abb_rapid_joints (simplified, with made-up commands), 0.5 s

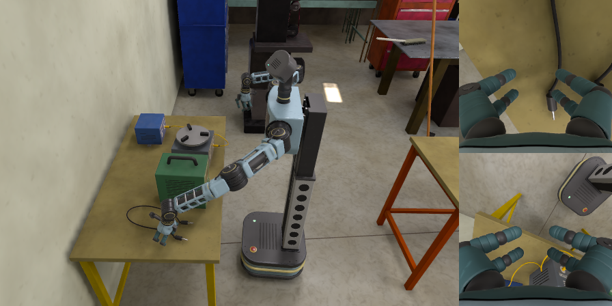R joints 90 123 -99 133 -95 79 67, 262 -448 158, 6 4 -100, -55 84 0, 34, tips 19 -25 109, 19 25 110, -19 25 109, -19 -26 110. L joints 78 51 -111 41 -63 54 -127, 567 506 33, 21 -7 -98, -34 -94 0, 56, tips 19 36 124, 19 -36 123, -19 -36 123, -19 35 122. Torso joints 755. Base. Camera 199 1383 1268, 6 -78 -63, -100 -9 1
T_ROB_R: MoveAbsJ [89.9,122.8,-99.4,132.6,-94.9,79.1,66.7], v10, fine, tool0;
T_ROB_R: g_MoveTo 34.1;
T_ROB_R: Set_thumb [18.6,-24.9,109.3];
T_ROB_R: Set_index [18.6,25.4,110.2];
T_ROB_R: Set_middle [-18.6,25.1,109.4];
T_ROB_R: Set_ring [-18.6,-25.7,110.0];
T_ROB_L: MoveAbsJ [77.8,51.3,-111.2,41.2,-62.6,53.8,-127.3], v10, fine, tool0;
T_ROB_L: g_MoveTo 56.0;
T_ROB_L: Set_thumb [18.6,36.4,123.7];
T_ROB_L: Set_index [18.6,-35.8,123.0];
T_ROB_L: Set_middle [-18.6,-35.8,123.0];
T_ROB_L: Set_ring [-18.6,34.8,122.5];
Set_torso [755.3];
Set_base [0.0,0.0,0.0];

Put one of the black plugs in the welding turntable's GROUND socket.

T_ROB_R: MoveAbsJ [89.9,122.8,-99.5,132.6,-94.9,79.1,66.8], v10, fine, tool0;
T_ROB_R: g_MoveTo 33.8;
T_ROB_R: Set_thumb [18.6,-25.0,109.1];
T_ROB_R: Set_index [18.6,25.3,110.3];
T_ROB_R: Set_middle [-18.6,25.6,109.5];
T_ROB_R: Set_ring [-18.6,-25.8,110.1];
T_ROB_L: MoveAbsJ [95.3,57.6,-123.5,71.3,-76.7,62.1,-92.4], v300, fine, tool0;
T_ROB_L: g_MoveTo 25.2;
T_ROB_L: Set_thumb [18.6,19.6,110.2];
T_ROB_L: Set_index [18.6,-15.6,110.1];
T_ROB_L: Set_middle [-18.6,-15.6,110.1];
T_ROB_L: Set_ring [-18.6,15.2,109.5];
Set_base [0.0,0.1,0.0];
